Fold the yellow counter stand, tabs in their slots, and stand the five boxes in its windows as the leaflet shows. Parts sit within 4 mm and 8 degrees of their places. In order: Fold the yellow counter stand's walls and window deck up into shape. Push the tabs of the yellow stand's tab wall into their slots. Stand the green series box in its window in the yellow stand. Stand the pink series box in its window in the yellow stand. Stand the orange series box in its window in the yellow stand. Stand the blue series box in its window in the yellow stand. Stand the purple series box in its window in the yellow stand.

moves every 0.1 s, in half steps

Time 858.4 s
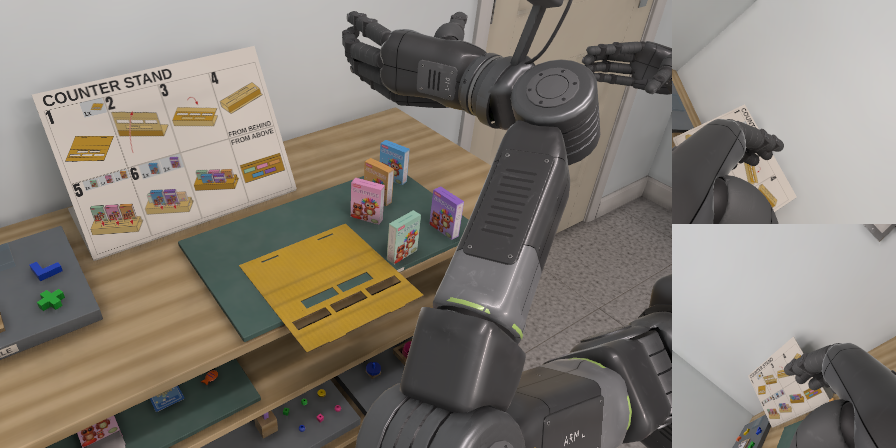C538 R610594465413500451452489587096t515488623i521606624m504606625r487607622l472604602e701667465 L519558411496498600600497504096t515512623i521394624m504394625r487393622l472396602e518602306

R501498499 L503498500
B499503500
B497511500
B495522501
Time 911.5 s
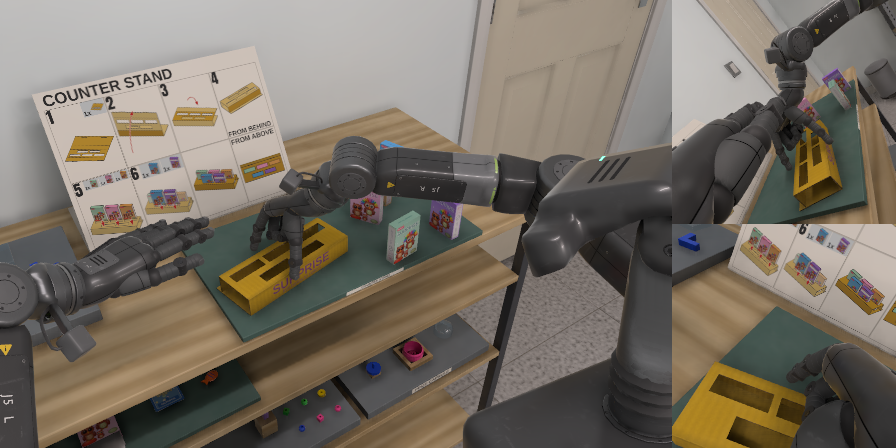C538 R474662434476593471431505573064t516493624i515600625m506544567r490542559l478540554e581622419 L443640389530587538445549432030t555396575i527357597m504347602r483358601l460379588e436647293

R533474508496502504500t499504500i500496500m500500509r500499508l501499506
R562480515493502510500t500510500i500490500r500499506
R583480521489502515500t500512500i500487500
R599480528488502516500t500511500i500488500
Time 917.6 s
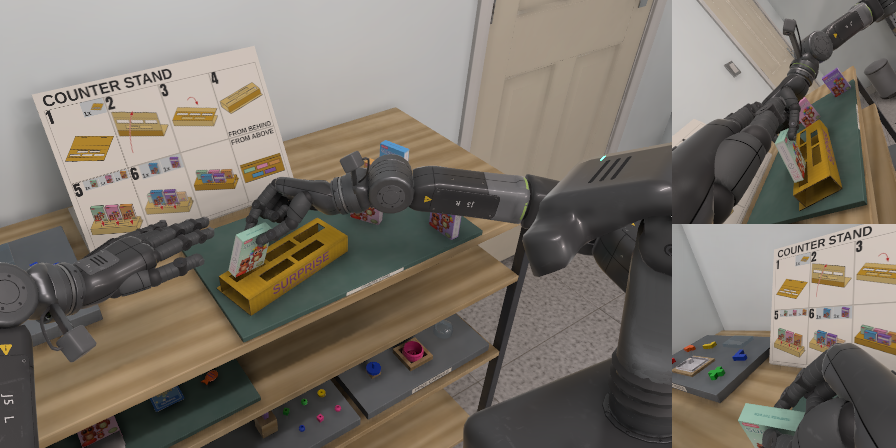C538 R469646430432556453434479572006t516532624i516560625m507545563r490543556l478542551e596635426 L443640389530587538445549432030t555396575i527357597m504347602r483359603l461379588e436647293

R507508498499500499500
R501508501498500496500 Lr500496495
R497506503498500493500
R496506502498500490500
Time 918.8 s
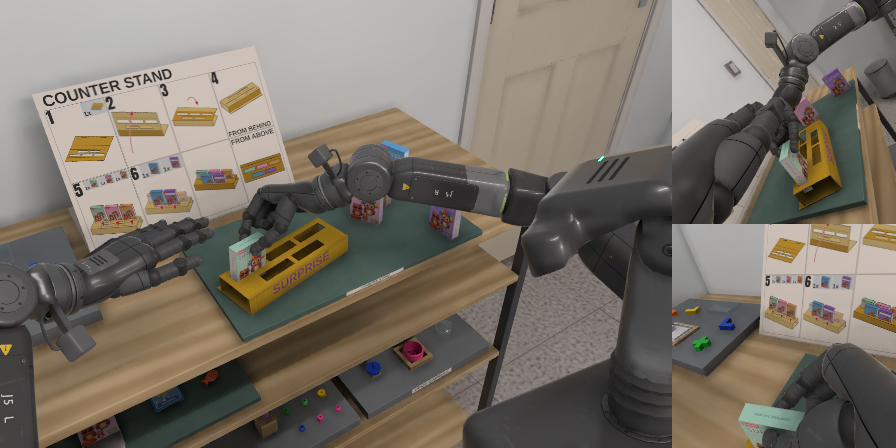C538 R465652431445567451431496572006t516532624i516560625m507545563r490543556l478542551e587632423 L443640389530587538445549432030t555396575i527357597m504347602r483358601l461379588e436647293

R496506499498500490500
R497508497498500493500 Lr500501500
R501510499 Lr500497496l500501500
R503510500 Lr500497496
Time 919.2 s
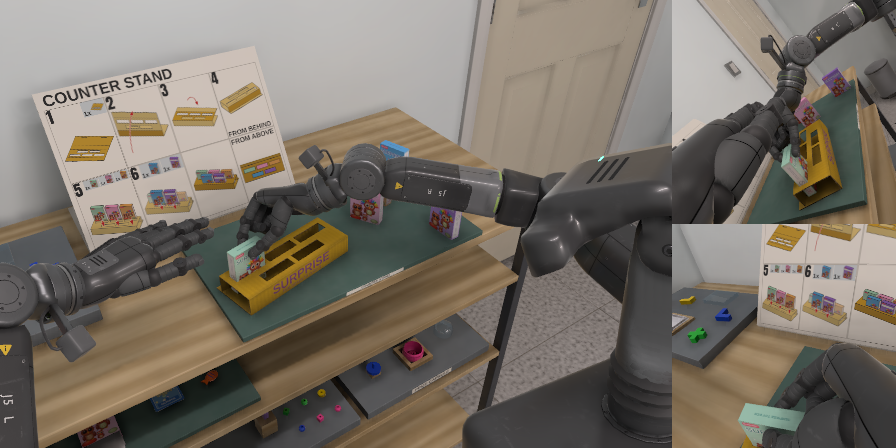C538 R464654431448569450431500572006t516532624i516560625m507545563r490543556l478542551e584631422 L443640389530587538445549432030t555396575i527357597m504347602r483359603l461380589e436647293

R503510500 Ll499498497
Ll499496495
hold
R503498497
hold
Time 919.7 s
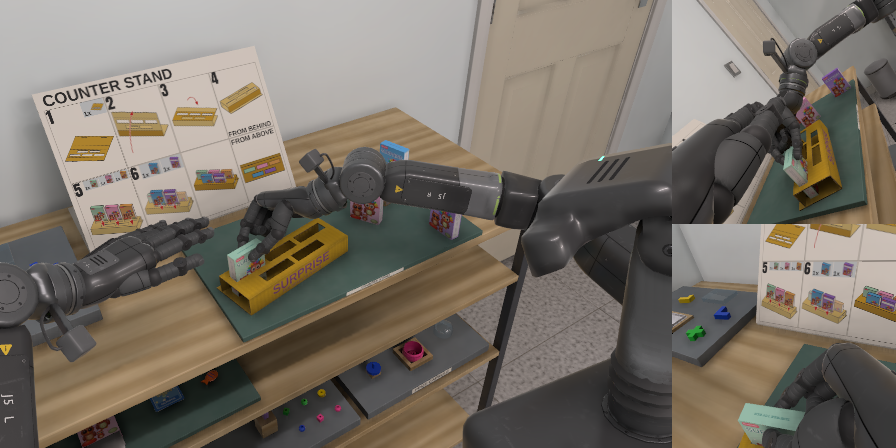C538 R464656431447569450431500572006t516532624i516560625m507545563r490543556l478542551e584632422 L443640389530587538445549432030t555396575i527357597m504347602r483358602l461380589e436647293

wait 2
Rt501506498i501494498
Rt500501500i500499500
Rt500499500i500501500
Rt500498500i500501500
Rt500498500i500502500
Rt500497500i500502500
Rt499495500i499506500m500499503r500498502l500499502
Rt499497500m500500504r500499504l500499503
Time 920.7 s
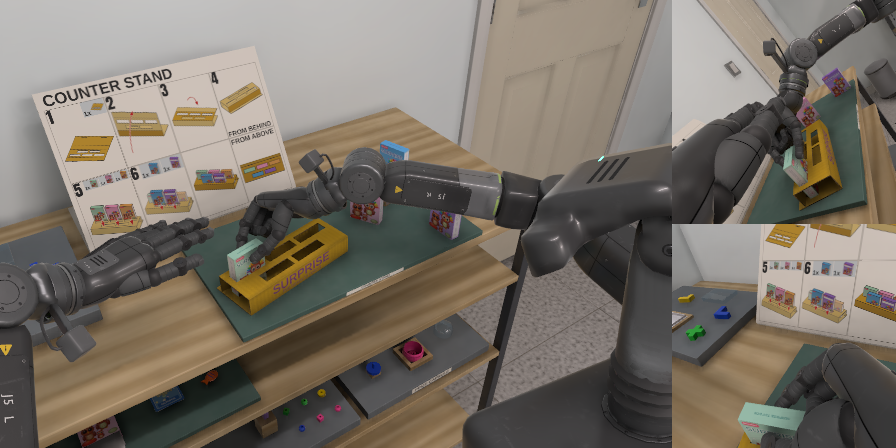C538 R464656431447569450431500572012t516527624i516564626m507545563r490543556l478541551e584632422 L443640389530587538445549432030t555396575i527357597m504347602r483358602l461379588e436647293

Rm500498508r500498507l501498506
Rm499499508l500500504
R507492501500504500500r500500504l500500502
R512478505500510503500m500501503r500500502l500500502
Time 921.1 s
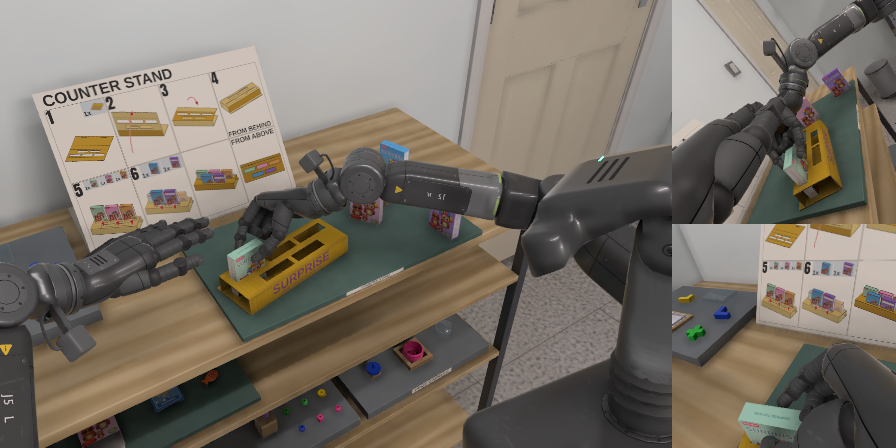C538 R465656431447569451431500573015t515526624i515568626m506543572r490541563l478540556e585632422 L443640389530587538445549432030t555396575i527357597m504347602r483358602l461379588e436647293

R523468516499518504500t500499500i500501500m500501502r500500502
R541470529499526504500
R556478540499534507500r500500502l500500502
R563488544499538507500r500499501
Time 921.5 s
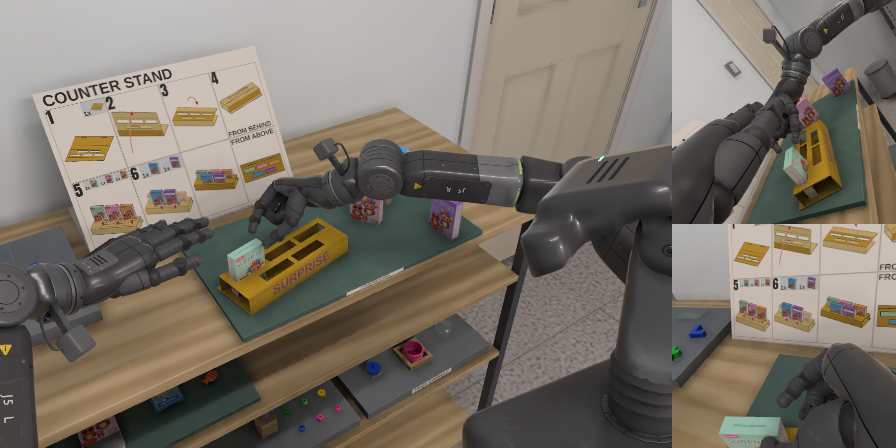C538 R471650437437567460445498583016t515525624i515569626m506544574r490541565l478540558e594625425 L443640389530587538445549432030t555396575i527357597m504347602r483358602l460379588e436647293

R564494545499538507500
R562496545497538506500l501499501
R562496545499540507500
R562498545499540507500
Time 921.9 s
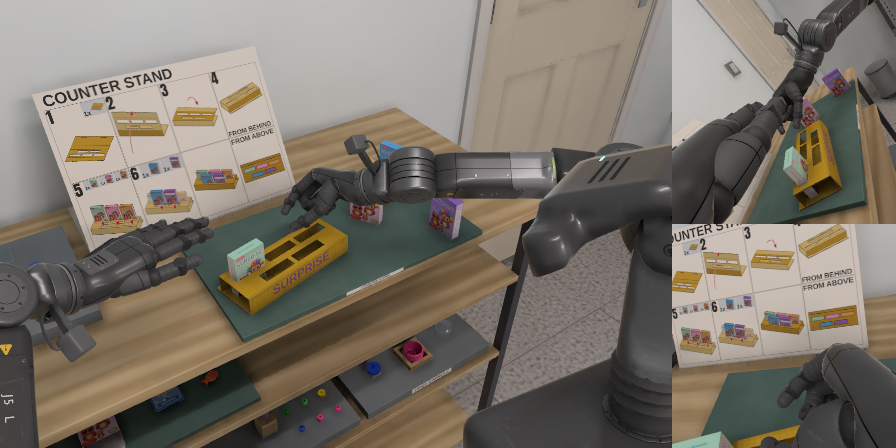C538 R483650447426564478469496595017t515525624i515569626m506544574r490540566l479539560e605622427 L443640389530587538445549432030t555396575i527357597m504347602r483358602l460379588e436647293

R562498545498538509500
R562498545496538507500
R560496544497540506500
R559496545499540507500
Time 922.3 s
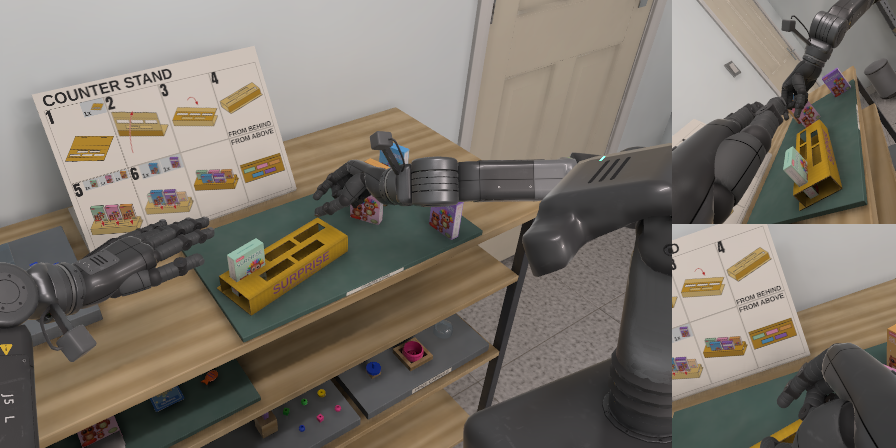C538 R494649457420560498496497600017t515525624i515569626m506544574r490540566l479539560e613625429 L443640389530587538445549432030t555396575i527357597m504347602r483358602l460379588e436647293

R559498545499538507500 Ll500501500
R559498545499538507500
R560496547499540507500e516502501 Ll500498497
R559498545499540507500e511498499
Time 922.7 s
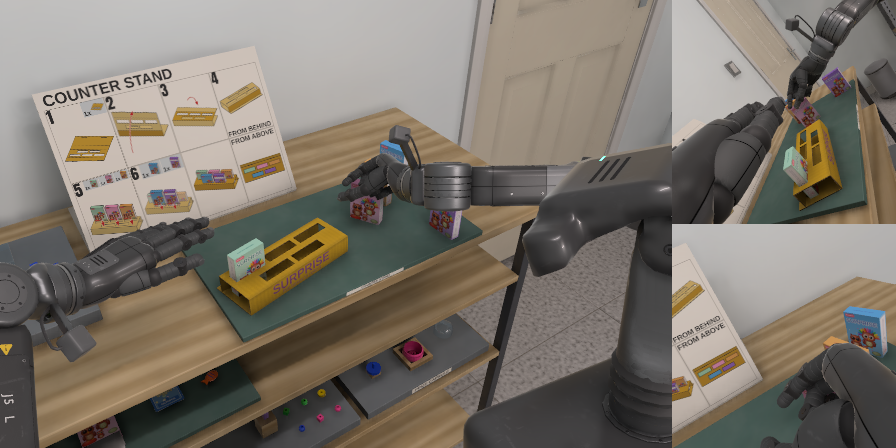C538 R506649467419555520523498597017t515525624i515569626m506544574r490540566l479539560e618626429 L443640389530587538445549432030t555396575i527357597m504347602r483358602l461382591e436647293

R556498543499536504500
R550500537499530504500
R538502529500522503500
R521500516
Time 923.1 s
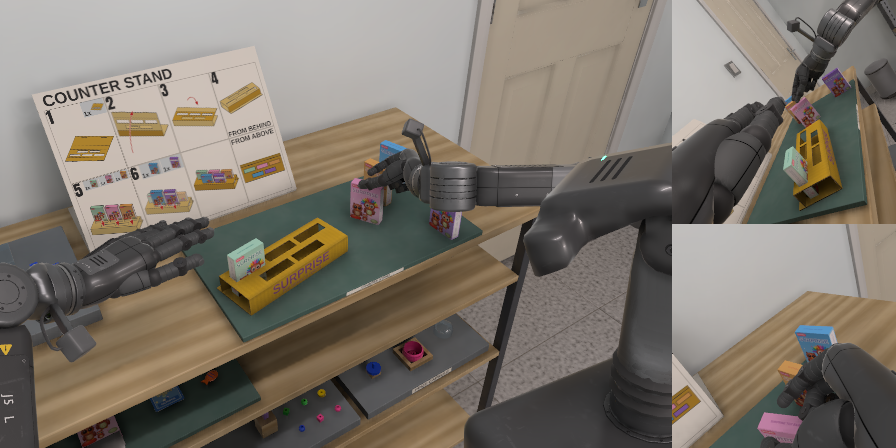C538 R516649476423553536543500590017t515525624i515569626m506544574r490540566l479539560e620627429 L443640389530587538445549432030t555396575i527357597m504347602r483358601l461380589e436647293

R507498504
hold
hold
R501512499499500501500
R501524499
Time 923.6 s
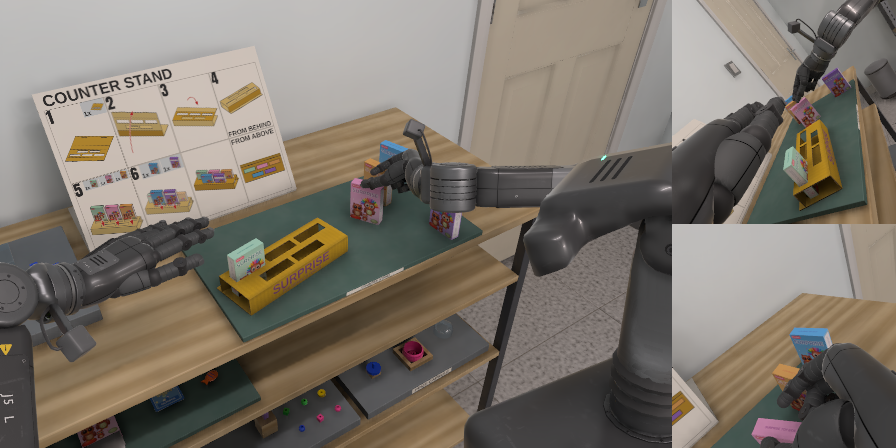C538 R516651476424553537544500590017t515525624i515569626m506544574r490540566l479539560e620627429 L443640389530587538445549432030t555396575i527357597m504347602r483358601l461380589e436647293

R503534500
R501528499
R501518499
hold
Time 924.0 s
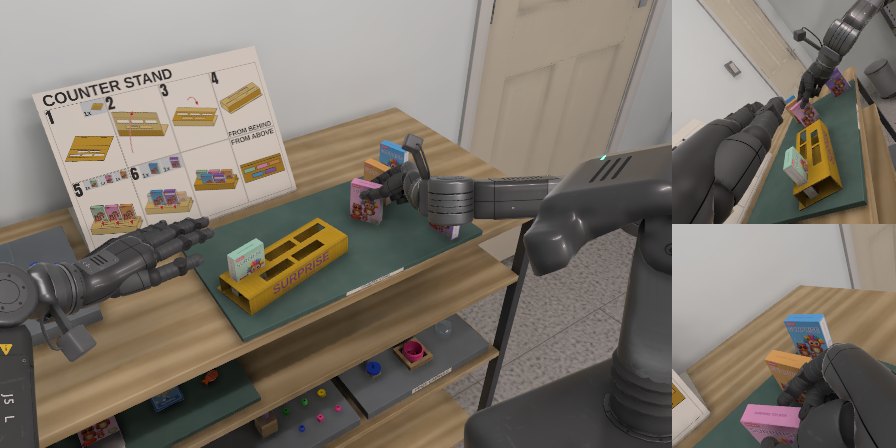C538 R516656476424553537544500590017t515525624i515569626m506544574r490540566l479539560e620630429 L443640389530587538445549432030t555396575i527357597m504347602r483358601l461380588e436647293

hold
Rt500502500i500496499
Rt500505500i500494500
hold
Rt500504500i500495500
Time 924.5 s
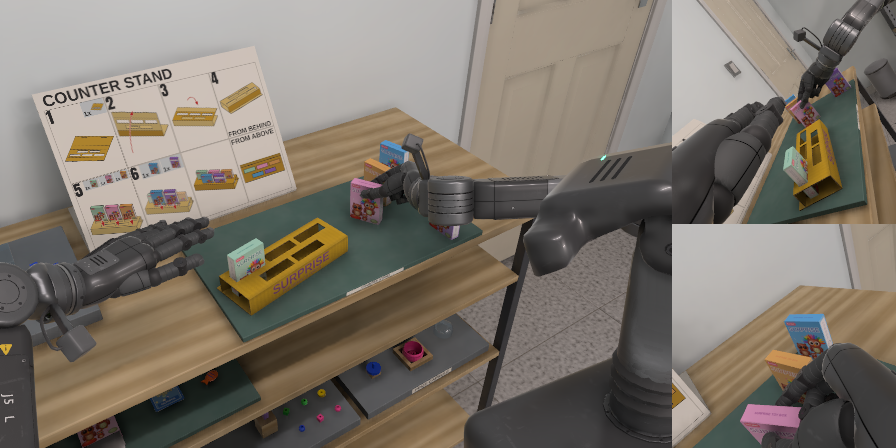C538 R516656476424553537544500590010t515529624i515564626m506544574r490540566l479539560e620630429 L443640389530587538445549432030t555396575i527357597m504347602r483358601l461379588e436647293

Rt500504500i500494500
Ri501494500 Ll499498497
R504498498t500501500i500496500
Rt500503499i501496498l500500499
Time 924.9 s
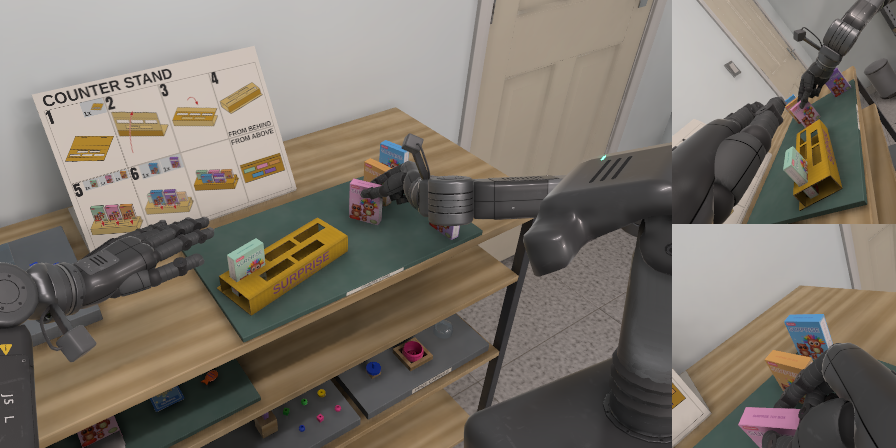C538 R516656476424553537544500590007t515530625i516560626m506544574r490540566l479539560e620630429 L443640389530587538445549432030t555396575i527357597m504347602r483358601l461380588e436647293

Rt501508498i501492497m500500497r500501498l500500498
Rt501512496i502490496r500500497l501500497 Lr500501500
R501494499500498500500m500500497r500500497 Lr500497496
R500478497501490501500t501512497i502489497m500500497r500500497l501501497
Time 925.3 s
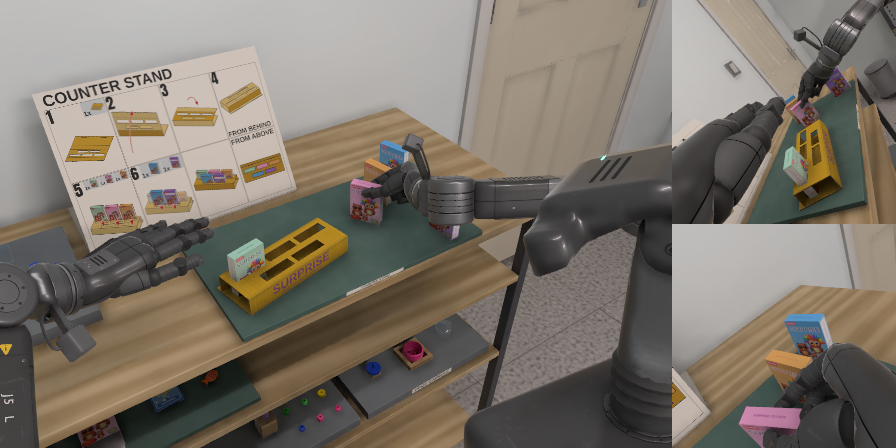C538 R516656476423553536543500590005t515532624i516560625m506544571r490540563l479539557e620630429 L443640389530587538445549432030t555396575i527357597m504347602r483359603l460380588e436647293

R495460493503480503500m500500497r500500497
R487456485506470505500m500500497r500500497l500500498
R476464476505464507500m500500497r500500497l500500498
R469474469505462507500
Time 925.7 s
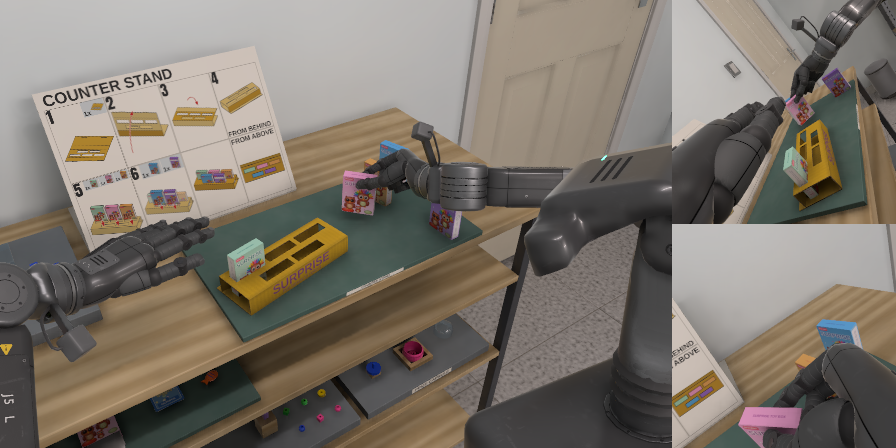C538 R512648472416549521524499597005t515532624i517560626m506544567r490540559l479539554e624629429 L444640389530587538445549432030t555396575i527357597m504347602r483358601l460380588e436647293

R464478468506462505500m500500497r500501497l500501498
R463484466507462507500
R461484465507462507500m500500497l500501498
R463488464506462508500
